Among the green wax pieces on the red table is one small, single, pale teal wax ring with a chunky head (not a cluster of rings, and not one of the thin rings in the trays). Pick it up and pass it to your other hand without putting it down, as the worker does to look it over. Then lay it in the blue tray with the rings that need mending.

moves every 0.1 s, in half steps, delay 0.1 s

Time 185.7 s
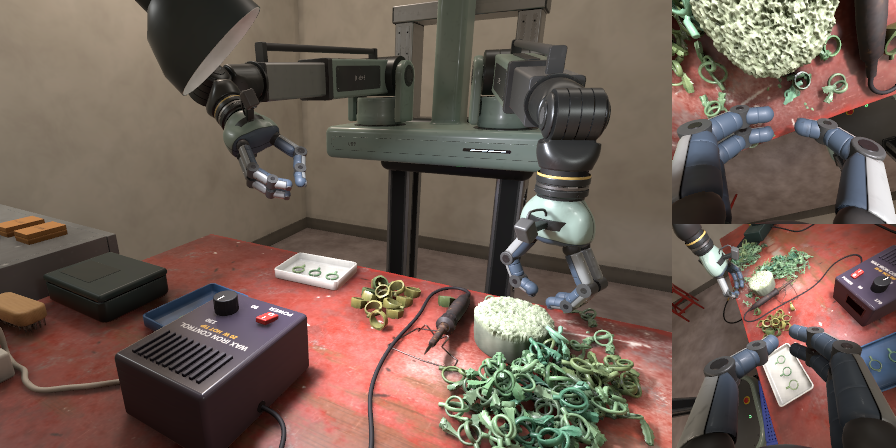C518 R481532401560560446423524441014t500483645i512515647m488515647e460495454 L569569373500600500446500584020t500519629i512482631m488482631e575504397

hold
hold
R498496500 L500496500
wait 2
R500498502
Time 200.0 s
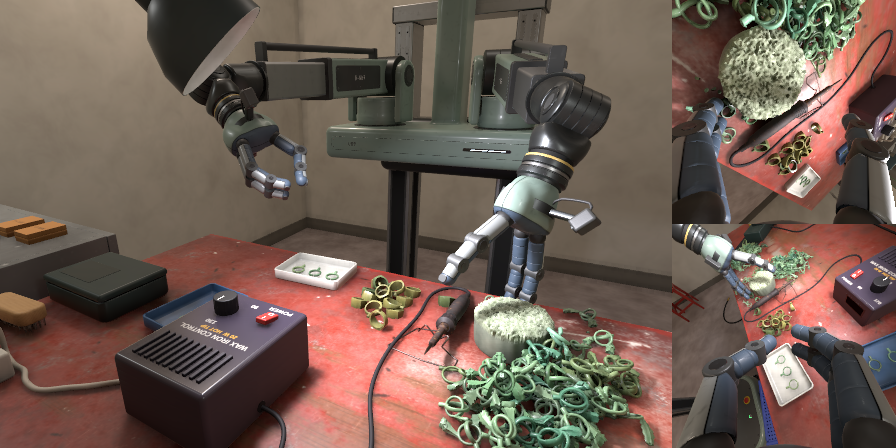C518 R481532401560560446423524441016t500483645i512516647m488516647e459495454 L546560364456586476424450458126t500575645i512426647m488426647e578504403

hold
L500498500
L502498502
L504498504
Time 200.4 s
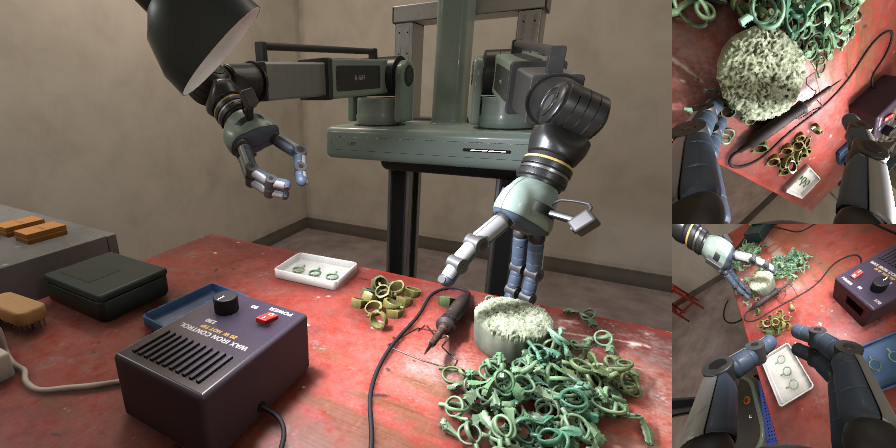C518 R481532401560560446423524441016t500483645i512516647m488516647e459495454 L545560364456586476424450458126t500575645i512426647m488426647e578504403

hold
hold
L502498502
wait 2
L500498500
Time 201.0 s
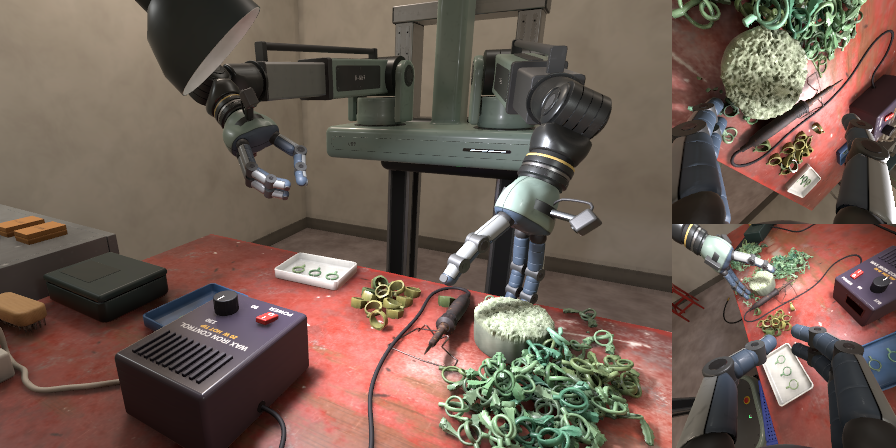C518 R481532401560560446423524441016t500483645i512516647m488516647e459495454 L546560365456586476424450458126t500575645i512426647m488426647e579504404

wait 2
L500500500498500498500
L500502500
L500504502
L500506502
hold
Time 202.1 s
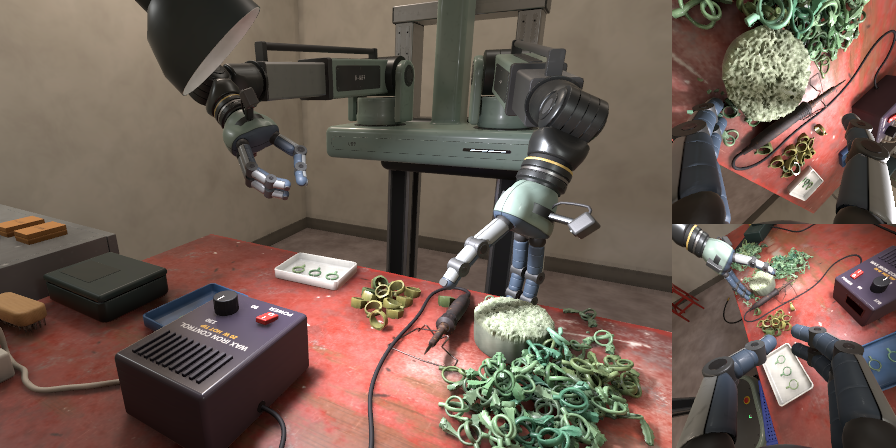C518 R481532401560560446423524441016t500483645i512516647m488516647e459495454 L546562365457587475424450459126t500575645i512426647m488426647e578505404

L506500501
L508500501
hold
L506498499
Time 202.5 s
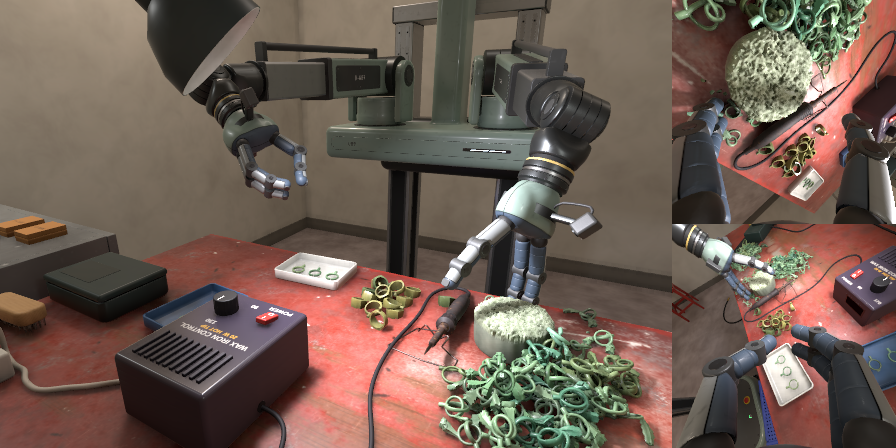C518 R481532401560560446423524441016t500483645i512516647m488516647e459495454 L547562365457587475424450459126t500575645i512426647m488427647e579505404

L504498500
hold
hold
hold
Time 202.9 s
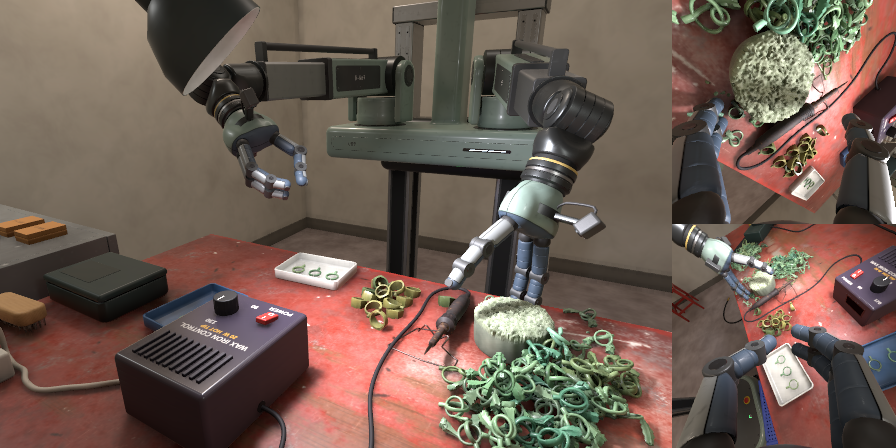C518 R481532401560560446423524441016t500483645i512516647m488516647e459495454 L548562365457587475424450459126t500575645i512426647m488426647e580505404

hold
hold
Lm500499500
hold
hold
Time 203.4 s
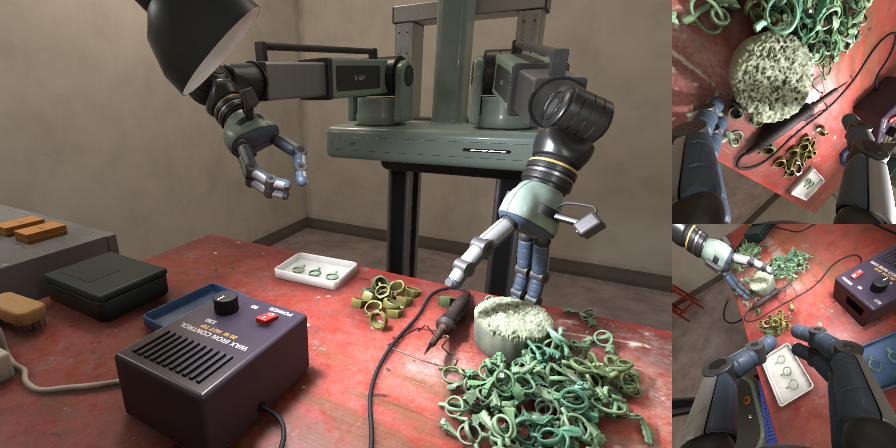C518 R481532401560560446423524441016t500483645i512516647m488516647e459495454 L548562365457587475424450459126t500575645i512426647m488426647e580505404

L502500500
L506500501502500502500m500499499
L508500499
L510498499m500498499
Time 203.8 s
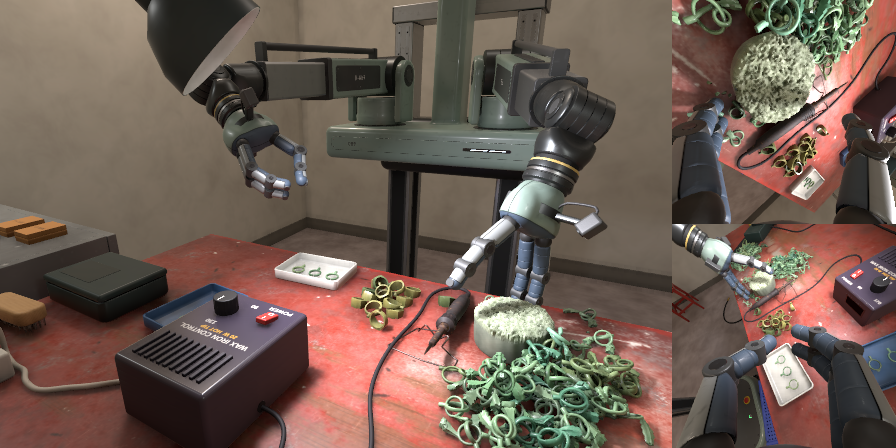C518 R481532401560560446423524441016t500483645i512516647m488516647e459495454 L548562365456587476424450458126t500575645i512427647m488427647e580505404

L510498499
L510498497m500500501
L510498497m500501500
L510498497m500501500
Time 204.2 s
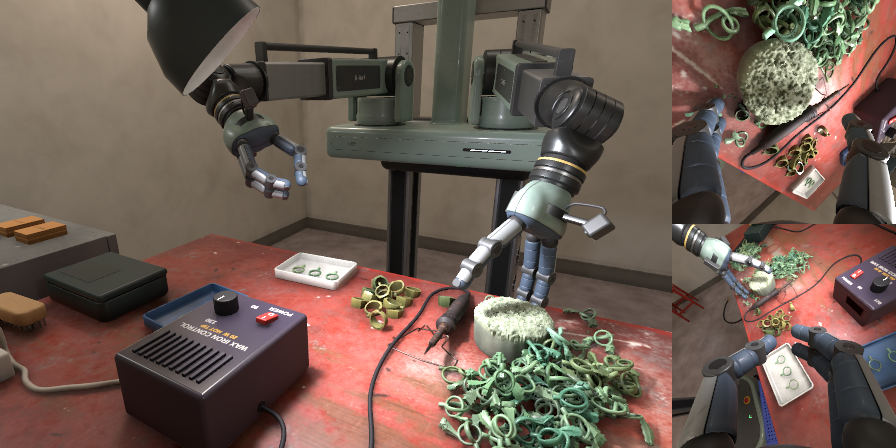C518 R481532401560560446423524441016t500483645i512516647m488516647e459495454 L550562364456587476424450458126t500575645i512426647m488426647e582505403

L510500497
L510500497
L508498497
L508498499
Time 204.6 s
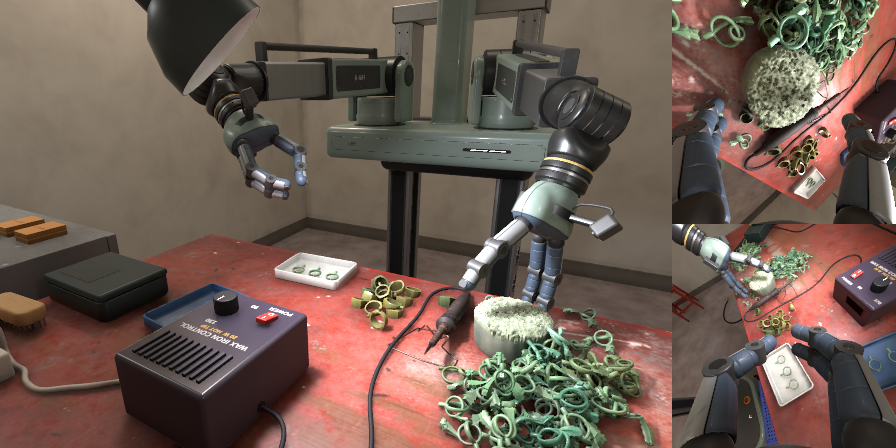C518 R481532401560560446423524441016t500483645i512516647m488516647e459495454 L552562364456587476424450458126t500575645i512427647m488426646e583505403

hold
hold
hold
hold
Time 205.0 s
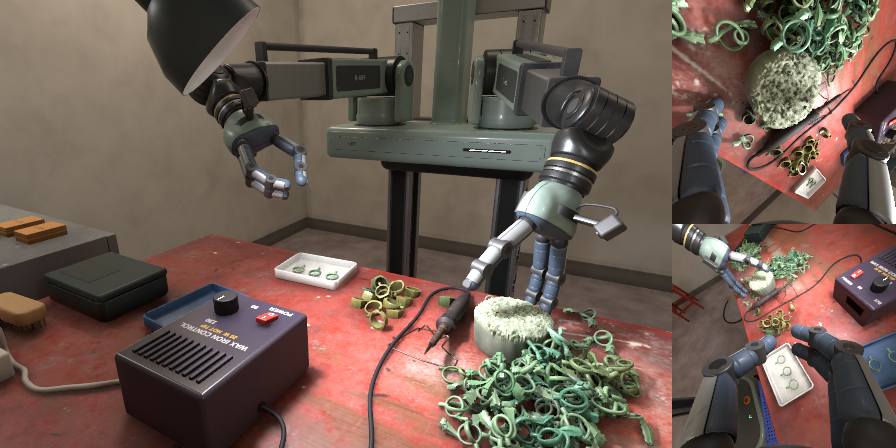C518 R481532401560560446423524441016t500483645i512516647m488516647e459495454 L552562364456587476424450458126t500575645i512427647m488426646e584505403

L500496500
L500490500
L500484500
L500482500500502498500t500495500i500506500m500506500
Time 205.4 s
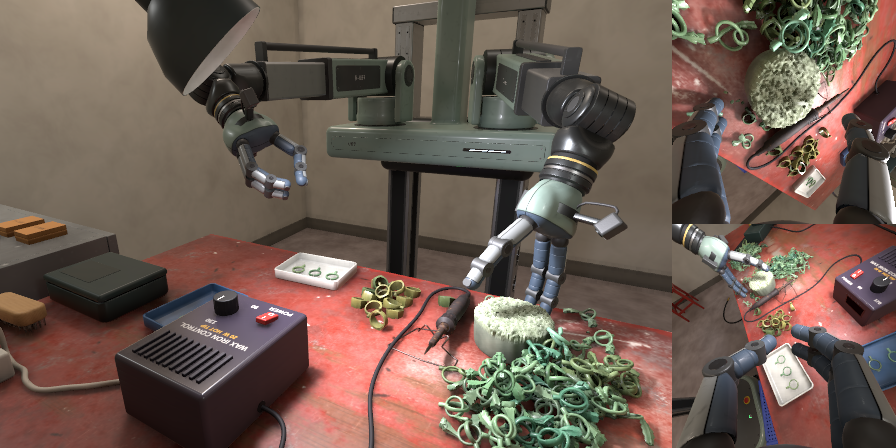C518 R481532401560560446423524441016t500483645i512516647m488516647e459495454 L552560364456587476424450458126t500575645i512426647m488426646e584504403

L500482500500510496500t500488500i500512500m500512500
L502486502499520492500t500488500m500512500
L504490502497528488500t500490500i500510499m500511500
L506492503497530488500t500493500i500510500m500511500
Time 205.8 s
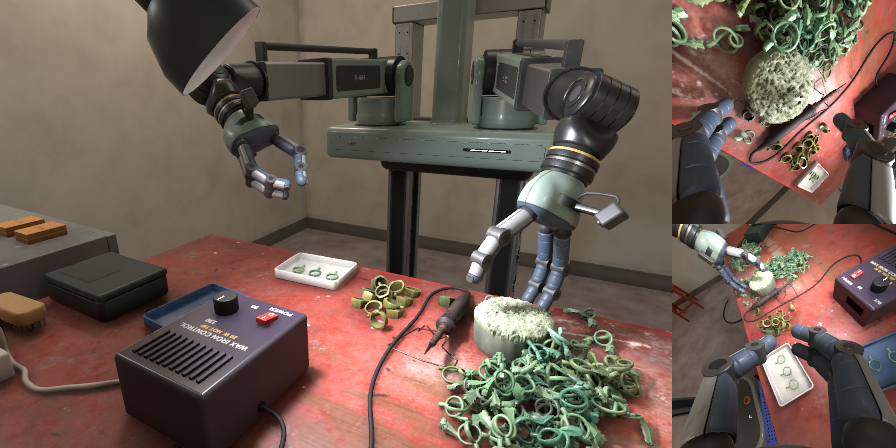C518 R481532401560560446423524441016t500483645i512516647m488516647e459495454 L553558364457588480419453466106t500562646i512439647m488439647e583501401

L508492503497530488500t500494500i500511500m500512500
L509494505499530488500t500495500i500512500m500511500
L511496505499530486500t500494500i500511499m500511497
L511496505499530486500t500493499i500511494m500512492
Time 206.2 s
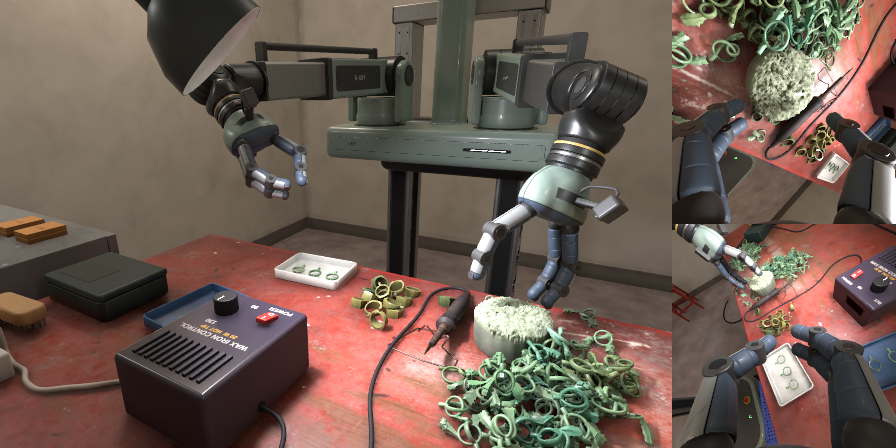C518 R481532401560560446423524441016t500483645i512516647m488516647e459495454 L555557365461591486411459482085t500555646i512453647m488453646e583500398

L511496507497530488500t500492500i500512489m500513488
L511498507497528488500t500491499i500513486m500512487
L511498507497528488500t500491495i500511489m500511491
L511498507499528488500t500491492i500510494m500510495
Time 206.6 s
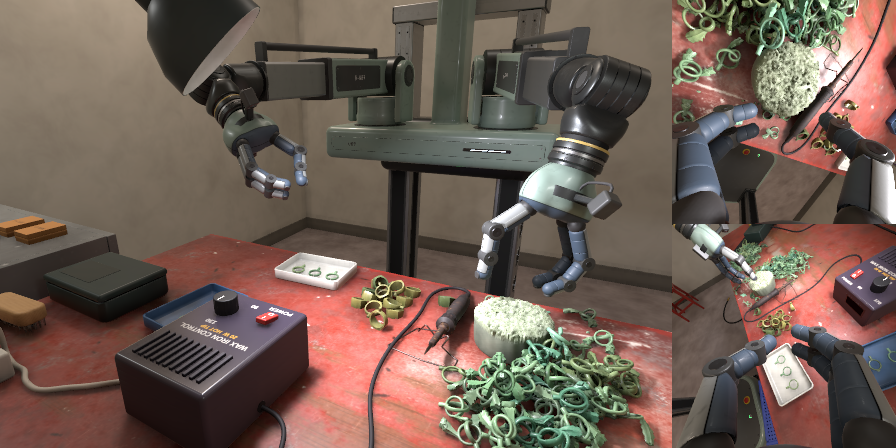C518 R481532401560560446423524441016t500483645i512516647m488516647e459495454 L556557366465593490406465497062t500547645i512467635m488468634e582498397

L513500507499530486500t500490488i500509497m500509498
L513500507499530486500t500488488i500511499m500506499
L513502507497530486500t500490492i500505500m500505500
L513502507497530488500t500492496i500505500m500505500
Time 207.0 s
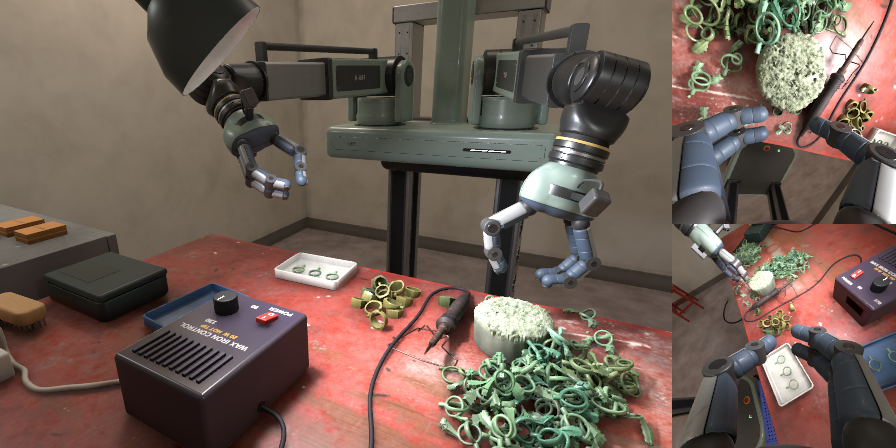C518 R481532401560560446423524441016t500483645i512516647m488516647e459495454 L559558367472596495405473517035t500531631i512479631m488478630e581497395

L513502507499530488500t500494499
L513502507499528488500t500495500
L513502509499528488500i500500499m500500499
L513504509497530488500t500494498i500502499m500502499
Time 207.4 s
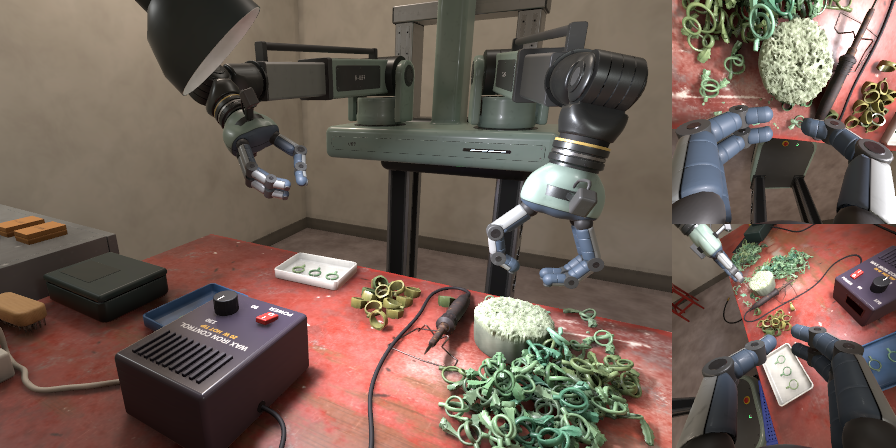C518 R481532401560560446423524441016t500483645i512516647m488516647e459495454 L561558369479598499408480534026t500525630i512481630m488481630e579497394

L513504509497530486500t500495500i500501500m500501500
L513506509499530486500t500496498i500503499m500503499
L513506509499530486500t500493497i500507498m500507498
L513508509499530488500t500499500i500501500m500501500
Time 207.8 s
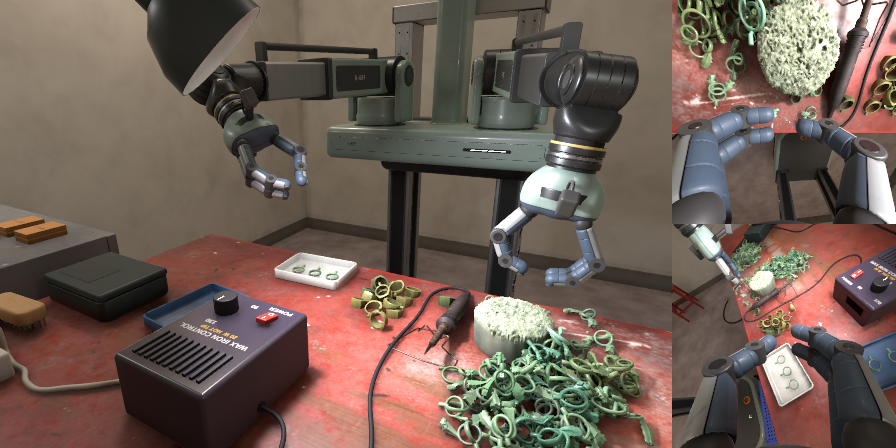C518 R481532401560560446423524441016t500483645i512516647m488516647e459495454 L563559370485599500414487549020t500520629i512483630m488483630e578497394

L515508509497528488500i500498501m500498501
L515510509497528488500t500502502m500496502
L515512509497530488500
L515514509499530486500
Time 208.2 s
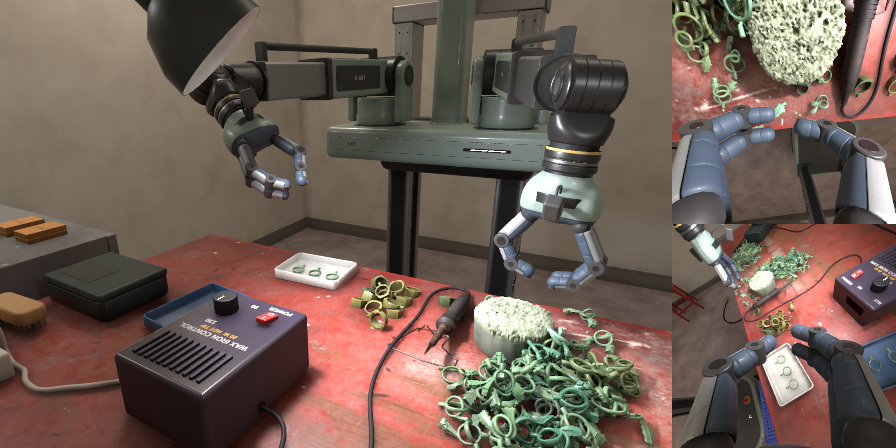C518 R481532401560560446423524441016t500483645i512516647m488516647e459495454 L567562372494600500424495565019t500519629i512483630m488483630e576499396

L515518509499526488500
L513522509499520490500
L511524507
L509524505
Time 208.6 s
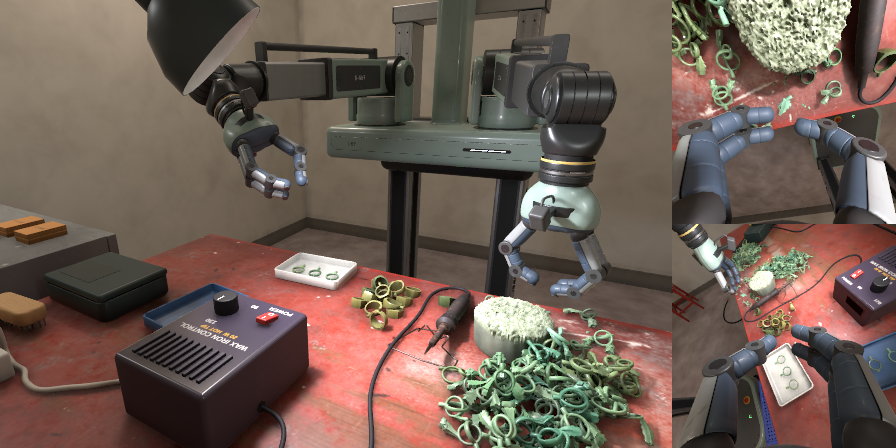C518 R481532401560560446423524441016t500483645i512516647m488516647e459495454 L569566373500600500433500574019t500519629i512483630m488482631e575502397

L504518504
L502514502
L500508502
hold
